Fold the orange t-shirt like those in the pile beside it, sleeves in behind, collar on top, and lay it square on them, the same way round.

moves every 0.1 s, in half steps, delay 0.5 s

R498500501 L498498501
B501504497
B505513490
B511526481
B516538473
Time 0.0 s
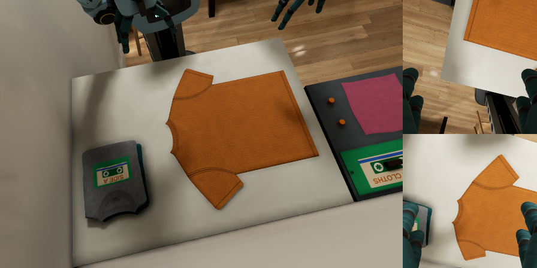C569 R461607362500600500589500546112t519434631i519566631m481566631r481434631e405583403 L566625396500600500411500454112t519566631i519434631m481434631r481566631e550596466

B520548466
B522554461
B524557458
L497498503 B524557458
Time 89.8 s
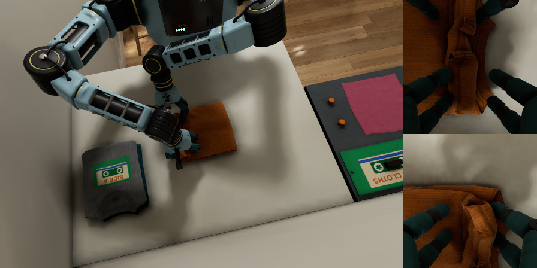C569 R479679307515599503404516479043t518470631i519530631m481530631r481471631e403611338 L468677334510590458402501479042t518529631i519471631m481471631r481529631e535603365

R488498499497500514500 L498498501499500506500
R482500498495500519500 L494496500498500508500
R478500497495500521500 L490496500497500512500
R474498496494500523500 L486496499497500512500
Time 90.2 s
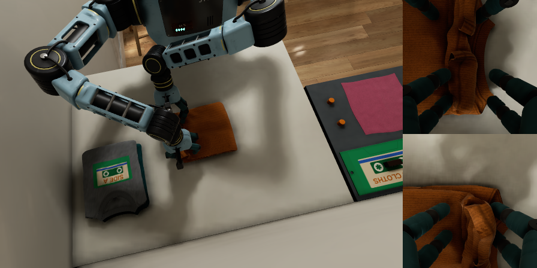C569 R479679307513599503403514479043t518470631i519530631m481530631r481471631e403611338 L468677334509590457402500479042t518529631i519471631m481471631r481529631e535603365

R470496495494500523500 L480496497497500514500
R467494494495500521500 L474496496497500514500
R465494493495500521500 L472496495497500514500
R464496495497500522500 L470496495496500516500
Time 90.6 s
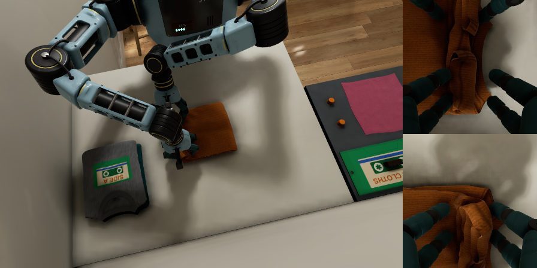C569 R476679306506600501402506479043t518470631i519530631m481530631r481471631e405610338 L467677334506590457402497479042t518529631i519471631m481471631r481529631e536603365

R464496495497500522500 L470496495496500516500
R465496493495500519500 L470496495496500516500
R463496493496500517500 L468496494496500516500
R464496495496500517500 L470496497496500516500
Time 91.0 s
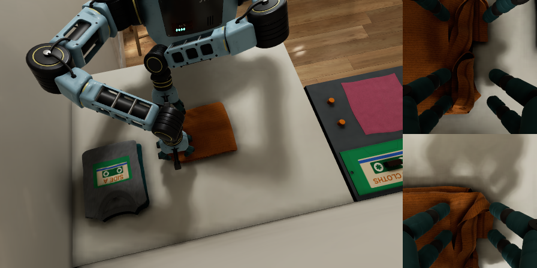C569 R471679305494600498403493479043t518470631i519530631m481530631r481471631e407608337 L464677334500589455403490479042t518529631i519471631m481471631r481529631e536603365

R468496496496500517500 L472496497496500516500
R478494497496500516500 L482494498496500516500
R486490499497500514500 L490492500497500514500
R494484500497500512500 L496486501497500512500
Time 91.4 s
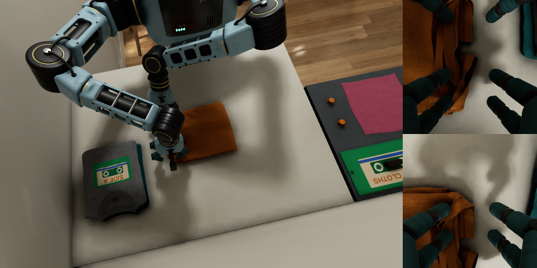C569 R465678304483598496404482479043t518470631i519530631m481530631r481471631e407607338 L459676332493588454404481479042t518529631i519471631m481471631r481529631e535604364

R500478502 L500478502498500508500
R503470503498500508500e514482501 L501470502499500506500
R505464503e514478501 L503462503499500506500e513480505
R507460504499500506500 L503460503
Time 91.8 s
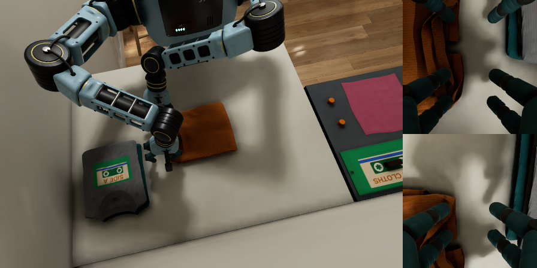C569 R460678303474596494406474479043t518470631i519530631m481530631r481471631e407606338 L454676331486587452406473479042t518529631i519471631m481471631r481529631e535606364

R509460504 L503460503499500504500
R509466504499500504500 L501466502499500504500
R509472504 L501474502
L501482502
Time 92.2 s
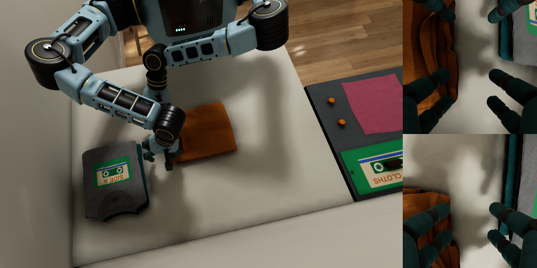C569 R459674303470595493407469480043t518470631i519530631m481530631r481471631e408604338 L454672331482585451407469479042t518529631i519471631m481471631r481529631e537605364

R503490503 L502490500
hold
hold
hold
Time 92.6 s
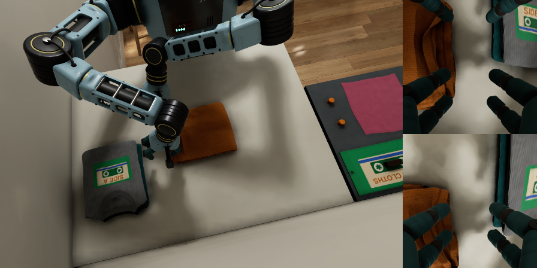C569 R460669303468594492408467480043t518470631i519530631m481530631r481471631e410601338 L454667331480585451408467480042t518529631i519471631m481471631r481529631e539602365

R507496506 L507496504
R515494508 L515494508
R526490513500500498500 L526490511499500498500
R535488517501500496500 L536488513499500496500
R546486522501500494500 L548486516498498493500
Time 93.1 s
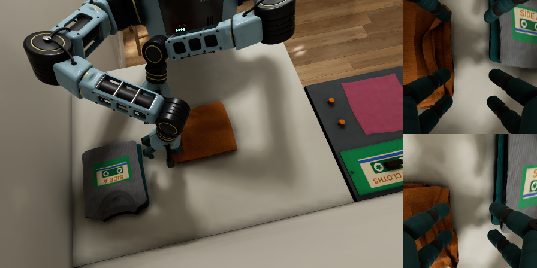C569 R461667303467594492408466480043t518470631i519530631m481530631r481471631e411600338 L454665331480585451408466480042t518529631i519471631m481471631r481529631e539601365

R554484524502500492500 L555486518498498491500
R562484526502500492500 L563484522498498491500
R567486527502500492500 L567486523498500491500
R569488527502500492500 L570488524498498491500
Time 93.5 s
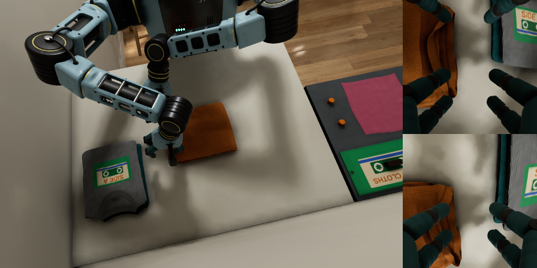C569 R462666304467594493408466480043t518470631i519530631m481530631r481471631e412600338 L456664332480585451408466480042t518529631i519471631m481471631r481529631e541600365

R572490526502500492500 L571490522499498489500
R572492524502500492500 L571494520499498489500
R571496522502500492500 L571496520
R573498520502500492500 L574500518500500492500
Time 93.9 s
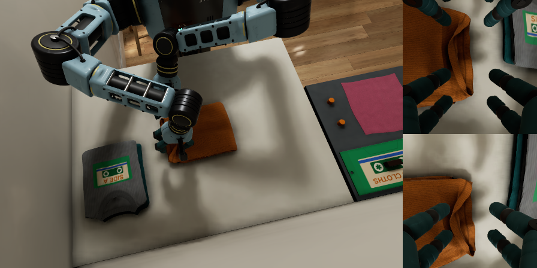C569 R472664307471596493407470479043t518470631i519530631m481530631r481471631e416599338 L465662335484585449407470480042t518529631i519471631m481471631r481529631e547597367

R576502519500500492500 L576502519502500492500
R580506520500500492500 L578506519502500492500
R580508520500500492500e565506504 L580508520502500492500e563494530
R578510519 L578512519
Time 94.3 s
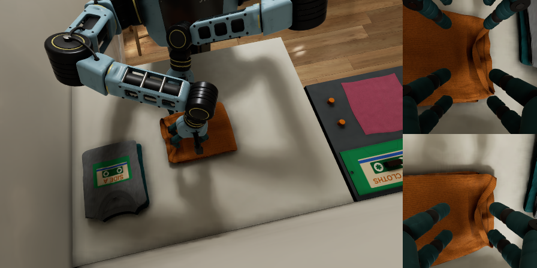C569 R482663311474596494406474479043t518470631i519530631m481530631r481471631e424599337 L475661337488585448406474479042t518529631i519471631m481471631r481529631e555595369

R576514519501500494500 L576514519501498494500
R572516518501500494500 L570516517501498494500
R566518516502500492500 L566518516502500492500
R556520514500500492500 L556520514502500492500
